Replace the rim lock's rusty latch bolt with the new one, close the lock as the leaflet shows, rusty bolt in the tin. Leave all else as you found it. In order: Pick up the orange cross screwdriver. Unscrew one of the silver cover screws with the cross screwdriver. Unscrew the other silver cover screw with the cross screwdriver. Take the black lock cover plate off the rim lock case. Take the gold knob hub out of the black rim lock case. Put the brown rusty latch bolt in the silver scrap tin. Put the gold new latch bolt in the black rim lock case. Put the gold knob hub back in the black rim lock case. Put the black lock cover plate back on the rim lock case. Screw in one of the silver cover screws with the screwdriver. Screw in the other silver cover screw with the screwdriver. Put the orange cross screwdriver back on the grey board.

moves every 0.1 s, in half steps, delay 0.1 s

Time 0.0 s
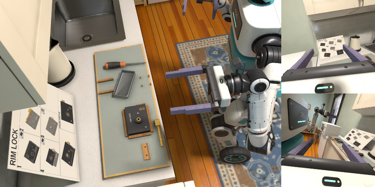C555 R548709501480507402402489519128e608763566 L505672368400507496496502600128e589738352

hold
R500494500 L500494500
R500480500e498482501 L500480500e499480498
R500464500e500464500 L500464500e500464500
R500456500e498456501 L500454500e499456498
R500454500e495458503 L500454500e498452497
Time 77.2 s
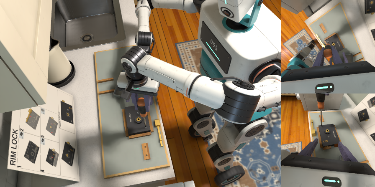C555 R476739403486571431402500519090e488699524 L482708377500600501400500505028e544631334

L499496498498438501500
L499488498498486501500
L499488498497540499500
L500494500499582498500
L498500501502600499500
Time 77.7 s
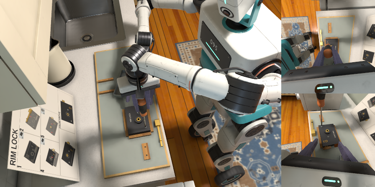C555 R476739403486571431402500519090e488699524 L482706377500600500400500491028e543631334

L498500501500604500500
L500500500500604500500
L501500502500604500500e493520488
L500500500500604500500
L502500499500604500500
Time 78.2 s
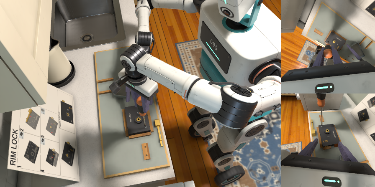C555 R476739403486571431402500519090e488699524 L482706377500600500439500579028e541638330

L500500500502602499500
L500500500500602500500
L500500500500604500500e493516495
L501500502499604498500
L500500500499604498500
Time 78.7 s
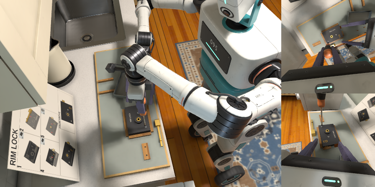C555 R476739403486571431402500519090e488699524 L482706377500600500533500594028e538644328

L500500500500604500500
L500500500500604500500
L500500500500604500500
L500500500499604498500e495512498
L500500500499604498500
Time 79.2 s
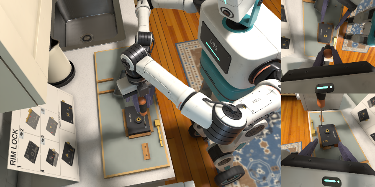C555 R476739403486571431402500519090e488699524 L482706377500600500597500523028e536649326

L500500500499604498500
L500500500500604500500
L500500500502604499500
L500500500499604498500e497510499
L500500500499604498500
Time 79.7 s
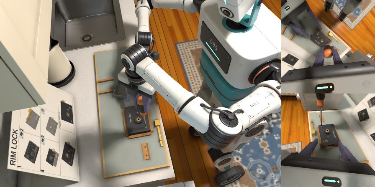C555 R476739403486571431402500519090e488699524 L482706377500600500572500430028e535653325

L500500500500596500500
L500508500500560500500
L500516500
L499512503
L500506500
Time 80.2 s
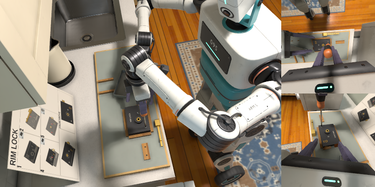C555 R476739403486571431402500519090e488699524 L482708377500600500523500403028e534656325

L500506500500500500500
hold
L499506498500492500500
L499506498500454500500
L499506498500414500500
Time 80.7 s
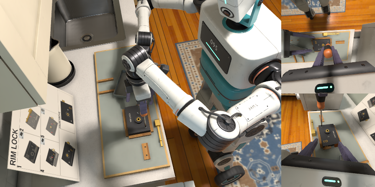C555 R476739403486571431402500519090e488699524 L482708377499600500536500407028e534656325

L500506500500398500500e505484502
L500506500500394500500
L500506500500394500500
L500506500500394500500
L500506500501394502500
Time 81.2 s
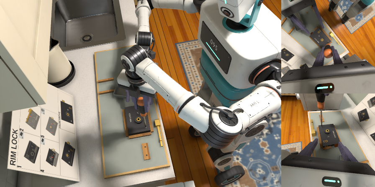C555 R476739403486571431402500519090e488699524 L482708377500600499598500479028e535652326

L500506500501394502500e507484501
L500506500501394502500
L498506501500394500500
L498506501500394500500e508482502
L500506500501394502500
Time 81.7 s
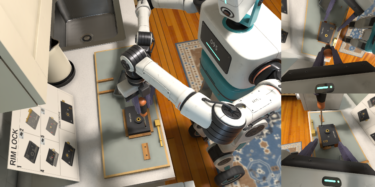C555 R476739403486571431402500519090e488699524 L482708377501600499571500571028e537647327

L500506500501394502500
L497506499501394502500
L497506499500392500500e511478508
L498506501498392501500
L498506501499394503500
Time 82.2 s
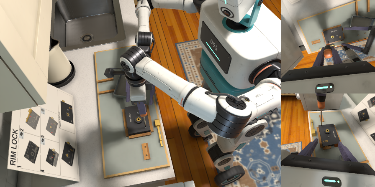C555 R476739403486571431402500519090e488699524 L482708377501600500478500597028e539641329

L499506498499394503500
L499506498499394503500
L497506499498394501500e510474513
L497506499498394501500
L499506498498394501500
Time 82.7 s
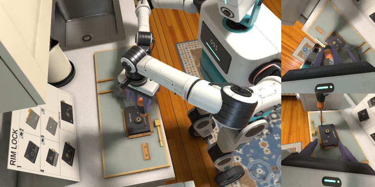C555 R476739403486571431402500519090e488699524 L482707377500600501406500534028e542635331

L499506498498394501500
L499506498498400501500e511472519
L499496498498438501500
L499488498500484500500
L499488498500538500500
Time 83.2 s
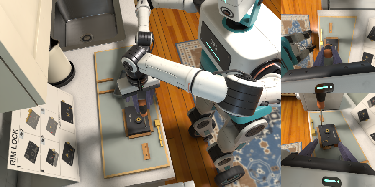C555 R476739403486571431402500519090e488699524 L482706377500600501405500470028e544630334

L500494500500584500500
L500500500499602498500
L500500500500602500500
L500500500500602500500
L500500500500604500500e492520491
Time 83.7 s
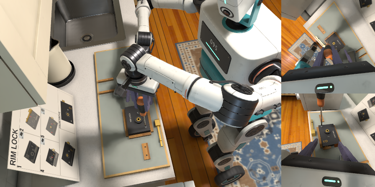C555 R476739403486571431402500519090e488699524 L482706377500600500418500557028e541637330

L500500500500604500500
L500500500500604500500
L500500500500604500500
L500500500500604500500
L500500500500604500500
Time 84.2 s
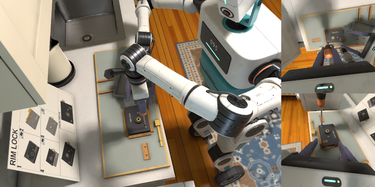C555 R476739403486571431402500519090e488699524 L482706377500600500504500600028e539643328

L500500500499604498500e494514497
L500500500499604498500
L500500500500604500500
L500500500502604499500
L500498500501604497500
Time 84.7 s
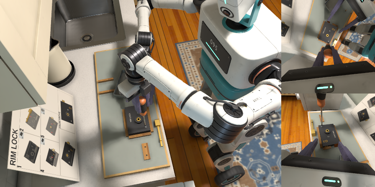C555 R476739403486571431402500519090e488699524 L482706377500600500586500550028e537648326

L500500500499604498500
L501500502500604500500e496510497
L500500500500604500500
L500500500500604500500
L500500500499604498500
